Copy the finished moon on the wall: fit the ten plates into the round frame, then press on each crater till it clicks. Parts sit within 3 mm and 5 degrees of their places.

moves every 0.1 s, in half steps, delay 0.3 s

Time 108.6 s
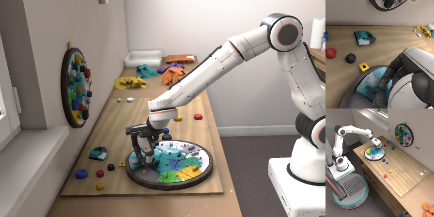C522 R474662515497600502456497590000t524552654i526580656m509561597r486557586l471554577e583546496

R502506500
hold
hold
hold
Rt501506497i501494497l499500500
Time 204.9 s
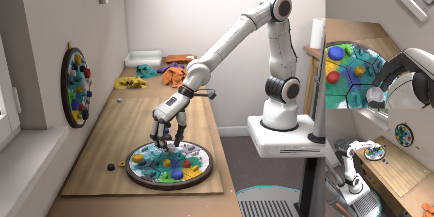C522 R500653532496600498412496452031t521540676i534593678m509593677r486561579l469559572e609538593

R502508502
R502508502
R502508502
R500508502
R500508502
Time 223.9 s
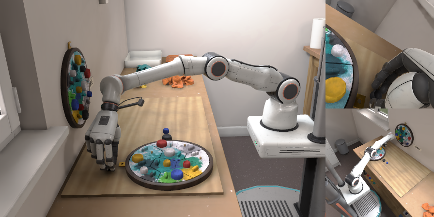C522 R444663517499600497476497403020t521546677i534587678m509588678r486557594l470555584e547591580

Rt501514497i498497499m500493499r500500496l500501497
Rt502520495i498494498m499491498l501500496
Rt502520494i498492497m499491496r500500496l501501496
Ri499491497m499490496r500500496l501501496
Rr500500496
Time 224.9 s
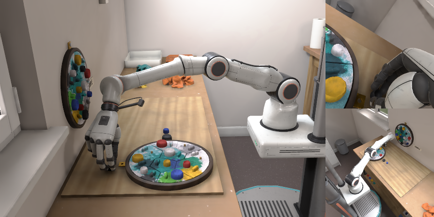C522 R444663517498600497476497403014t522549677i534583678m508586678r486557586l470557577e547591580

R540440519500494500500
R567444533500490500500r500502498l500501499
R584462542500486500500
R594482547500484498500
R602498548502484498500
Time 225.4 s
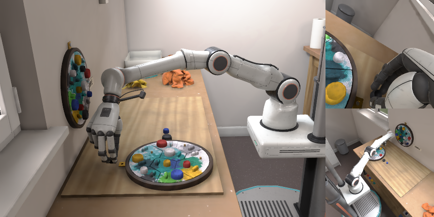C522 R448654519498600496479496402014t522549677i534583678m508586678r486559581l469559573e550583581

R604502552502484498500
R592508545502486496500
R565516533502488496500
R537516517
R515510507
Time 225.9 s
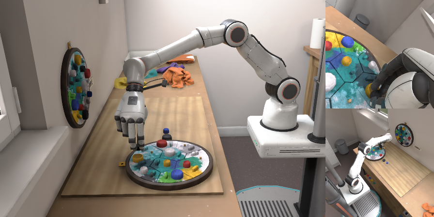C522 R473649531497600496492496400014t522549677i534583678m508586678r486560580l469560572e569558589

hold
R502500502
Rt500518494i498492497r500501500
hold
hold
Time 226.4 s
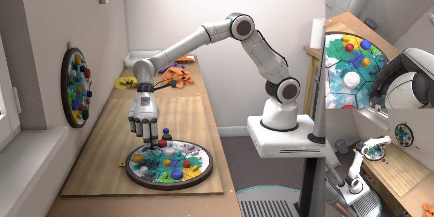C522 R482653535499600496497496400014t522549677i534583678m508586678r486560580l469560572e573555591

R502502502
R502506504
R502508504
R502506504
R502508502
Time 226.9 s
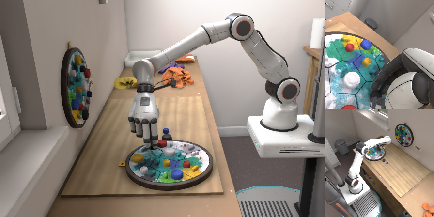C522 R482653536499600497497497400014t521549677i534582678m508587678r486561580l469560572e573555591

R502508502
R502508502
R502504502
R502502502
hold
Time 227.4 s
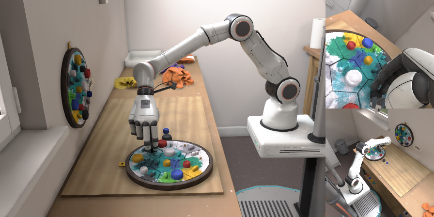C522 R482656536499600497497497400014t521549677i534582678m508587678r486561580l469560572e572555591

hold
hold
R502500502t501521493i498491497m500488495
R502504502t502532487i497485494m500483492
R502510502t503534487i497484494
R502514502m499482492
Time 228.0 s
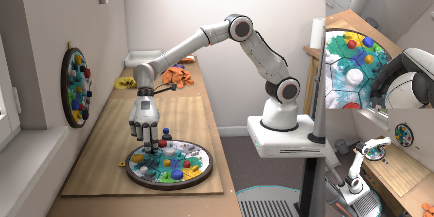C522 R482657536499600497497497400014t521549677i534582678m508587678r486561580l469560572e572556590

R502520502t503534487
R502526502
R502526502t504535486
R502522502
R502512502
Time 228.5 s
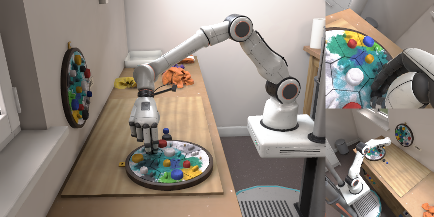C522 R482658536499600496497496400013t521550677i534582678m509586678r486561580l469560572e571556590

R502500502
R502500502
R502500502
hold
hold
R502498502t502518494i498492497m499491496
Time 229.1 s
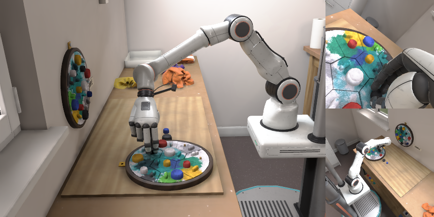C522 R482657536499600497497497400013t521550677i534582678m509587678r486561580l469560572e572556590

Rt500501500i500499500m500499500
R502496502t500499500i500501500m500501500
Rt500499500i500501500m500501500
R502492502t500499499i500501499m500502499
R502486502t500498499i500502499m500502499
R503472508t500491500i500509500m500507500r500499502l501497503
R506464520500502500500i499510500r500497509l500498504
R512468553500506500500i499507501m500503500r500499507l501498508
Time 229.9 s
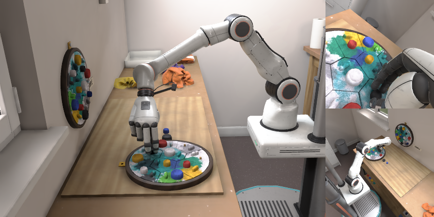C522 R482657536499600497497497400019t521547676i535585678m509590678r486561580l469560572e572556590

R523478586500508500500r500499504l501499505
R527486608498510500500r500500503
R529494618500512498500l500500502
R532498624500514498500r500500503l500500502
R532500624502514498500r500500503l500500502
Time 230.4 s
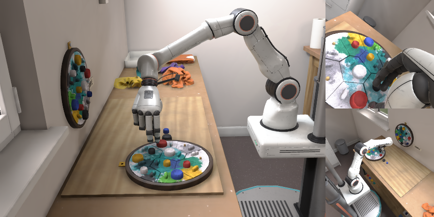C522 R485650549498600496493496400035t521539677i534595678m509595678r486558588l469556580e578551595

R532508620502512498500l501500502
R529520612502512498500r500499502
R521530583502508498500l501499502
R514534549502504498500r500499501
R508526521504502498500
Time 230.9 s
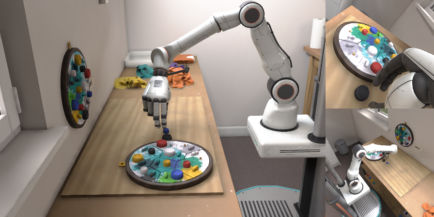C522 R493651582498600495480495402035t521538677i534595678m509595678r486558592l470556583e588545606

R502512506
hold
R502500500
hold
hold
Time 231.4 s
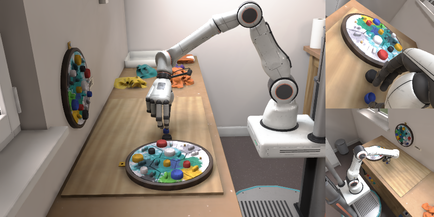C522 R495657591499600496477496403035t521538677i534595678m509595678r486557593l470555585e588545609

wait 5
R504510498t500505500i500494500m500495500
R506522496
R506528498t500505500i500493500m500495500
R504524500t500504500i500493500m500494500
R502516500t500504500i500493500
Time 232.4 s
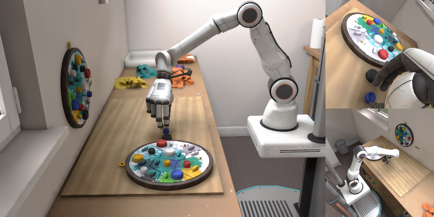C522 R495658591499600497477497403033t521540677i534593678m509594678r486557593l470555585e587545609

R502508500t500505500i500493500m500494500
Rt500501499i500498499m500499499
Rt501508497i499496498m500497498r500500499l500500498
Rt501515495i498494497m500494497r500500496l501500496
Rt502518495i498491497m500492497
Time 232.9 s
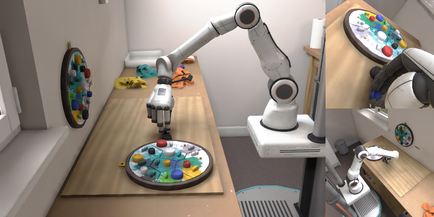C522 R496663590499600497477496403018t521545677i534583679m509586679r486557593l470555585e585546610

Rr500500496l501501496
Rr499500496l501501496
Rr499500496
Rr500501496l500501497
Rr500501496l500501497
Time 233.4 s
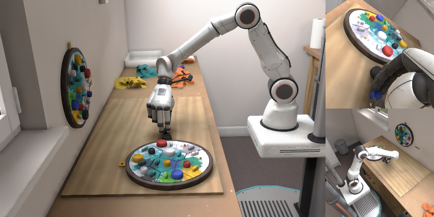C522 R496663591499600497477497403015t521547676i534582678m509585678r486557589l471556580e585546610

R502496500
R502490500r500501497l500501497
R502474498
R506458494500504500500r499502498l500501498
R514444471500512500500
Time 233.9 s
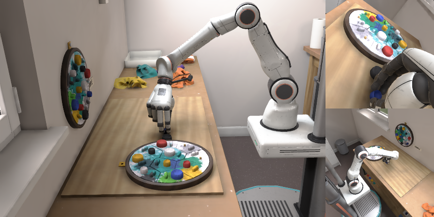C522 R496663591499600497477497403015t521547676i534582678m509585678r486557583l470557575e585546610

R526440444500524500500
R536454419500532500500r500502499l500501500
R545478404500538500500
R546494400500542500500
R546498402498542502500
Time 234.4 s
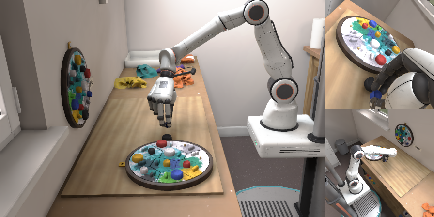C522 R498652584499600497468497405015t521548676i534582678m509585678r486559580l469559572e596542606

R543502406498538502500
R539504415498534502500
R531510433498528502500
R522512454498518502500
R512512477498510500500
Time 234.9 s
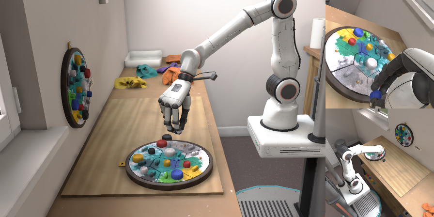C522 R510650558498600498435497424015t521548676i534582678m509585678r486561580l469560572e617536600

R505506492
hold
R500500500
R500500502
hold
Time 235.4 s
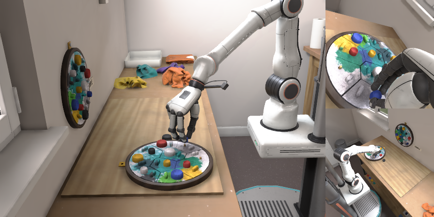C522 R515653547497600497424496435015t521548676i534582678m509585678r486561580l469560572e622536600

hold
R500502502
R500506502
R502508502
R502508502
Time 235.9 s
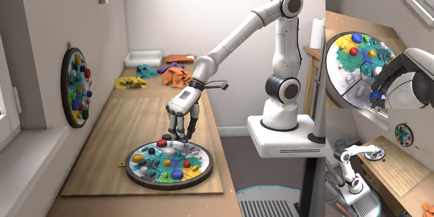C522 R515653547497600497424496435015t521548676i534582678m509585678r486561580l469560572e622536600

R500510502
R500510502
R502508502
R502504502
hold
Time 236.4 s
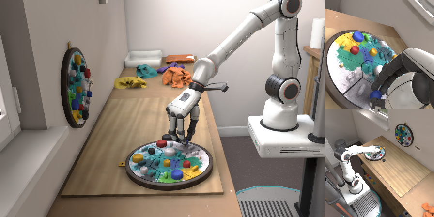C522 R515655547497600497424496435015t521548676i534582678m509585678r486561580l469560572e620536600

R500500502
hold
hold
R502502500t501519494i498490497m499490496
R502504500t503530489i497485494m499485493
R502510502t503532488i497484494m499484493
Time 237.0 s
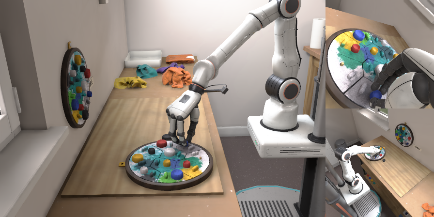C522 R515657547497600497424496435015t521548676i534582678m509585678r486561580l469560572e620536599

R500514502t504532488i497484494m499484493
R502520502t504532488
R502526502
hold
hold
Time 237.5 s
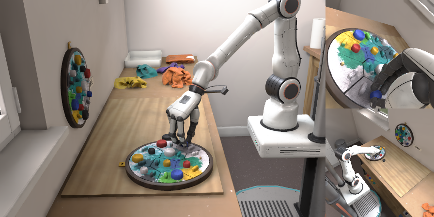C522 R515658547497600497424495435013t521548676i534580678m508584677r486561580l469560572e619536599

R500512502
R500500502
R500500502
R500500502
hold
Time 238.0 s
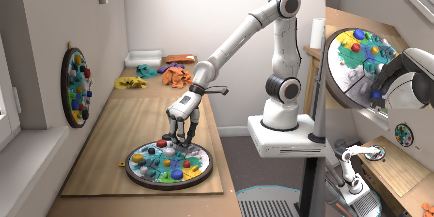C522 R515658547497600497424495435012t521549676i534580678m508584677r486561580l469560572e619536599

hold
R500498502t502517495i498492497m500492497
Rt499500500i500499500m500499500
R500496500t500499500i500501500m500501500
Rt500499500i500501500m500501500
R502492502t500499499i500502499m500502499
R500486502t500498499i500502499m500502499
R497474508500502500500t501492500i499511500m500509499r500499502l501497503
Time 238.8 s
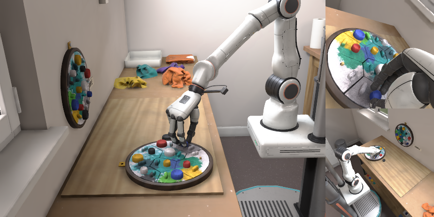C522 R515657547497600497424496435017t520546676i535582678m508586678r486561580l469560572e619536599

R489464519500504500500t501487501i499516501m500513501r500497509l500498504
R468466549500510500500t501487501i499516501m501513501r500499507l501498508
R446480580500518500500i500509500m501507500r500499504l501499505
R434498600500522500500r500500503
R434514600502522500500l500500502
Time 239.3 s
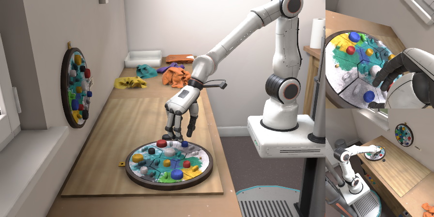C522 R513651550497600497423496437040t521536676i534596678m508598678r486558586l469557576e622536600

R450528576502516500500r500500503l500500502
R472536546502510502500r500500503l500500502
R488528521l501500502
R498516506502502502500r500499502l501500502
hold
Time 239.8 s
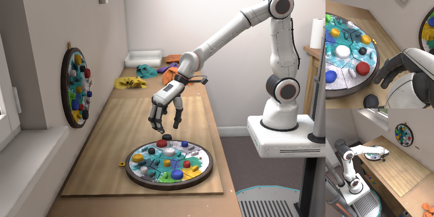C522 R497654572497600497413496451051t521530677i534602678m509603678r486558591l469556582e614537601

Rr500499501l500499501
hold
hold
R502510500t500505500i500495500m500495500
R504522498
R502528498t500505500i500495500m500495500
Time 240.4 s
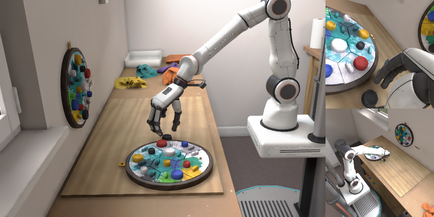C522 R496657574496600498412496452052t522530677i534602678m509603678r486557593l469555584e611537601

R502524500t500504500i500495500m500495500
R502516502t500504500i500495500m500495500
R502508502t500504500i500495500m500495500
Rt499500500i500495500m500501500
Rt500503499i499499499m500499499
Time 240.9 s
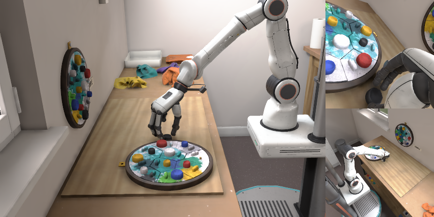C522 R496662573497600498412496452039t522536677i534596678m509596678r486557593l469555584e608538600

Rt500510498i499497499m500496499r500500497l501501497
Rt501517496i499494498m500492498r500500496l501501496
Rt501518496i499492498r500500496
Ri499492498m499491497r500500496l501501496
Rr500500496
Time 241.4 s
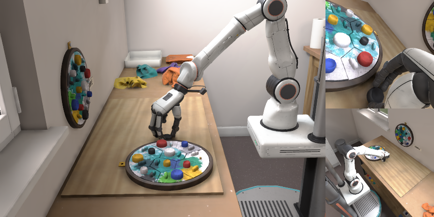C522 R496663574496600498412496452034t522538676i534592678m509594677r486557593l470556584e607538600

Rr500501496l501501497
Rr500501496l500501497
R500496502
R502488500r499501496l500501497
R504470498
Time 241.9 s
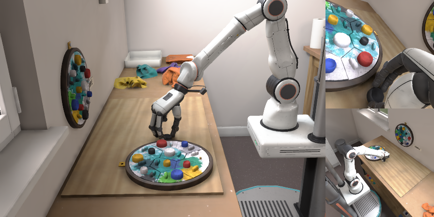C522 R496663574496600498412496452031t522539677i534591678m508592677r486557586l470557577e607538600

R507452489500498500500m500493498r499501497l500501498
R525440460500490500500
R544442426500482498500r500502499
R559462403500478500500
R566486393500476500500
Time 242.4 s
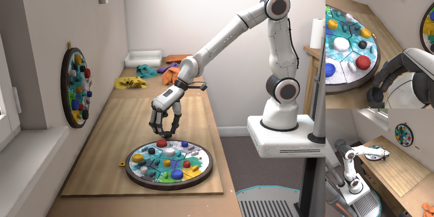C522 R497657572496600498413496452031t521540676i534591678m508592677r486559581l469559573e611537600

R569498386500474498500
R569498386498472498500
R569502388498474498500
R568504390496476498500
R551510414496480498500
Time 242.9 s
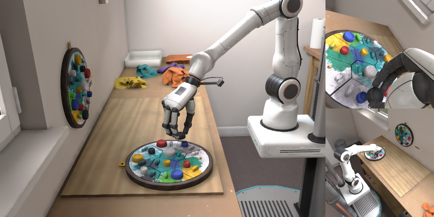C522 R512649547496600499424496435031t521540676i534591678m508592678r486560580l469559573e622536600

R536514443498486498500
R520512472498492498500
R507508489
hold
hold
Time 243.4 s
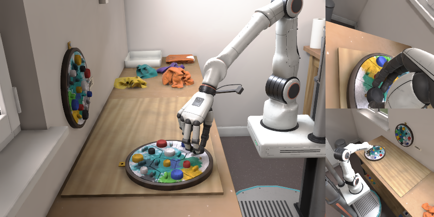C522 R527652522497600499438497422031t521540676i534591678m508592678r486560580l469559573e621536598

R500498502498500500500
R502498502498500500500
hold
R500498502
hold
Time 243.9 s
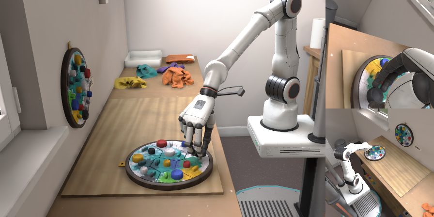C522 R528653521498600497439496421031t521540676i534591678m508592678r486560580l469559573e620536598

R500502502
R500504504
R500506504
R500508502
R502510502
R502510502
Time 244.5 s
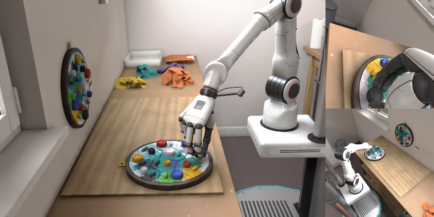C522 R528653521498600497439496421031t521540676i534591678m508592678r486560580l469559573e620536598

R500506502
R500504502
R502502502
hold
hold
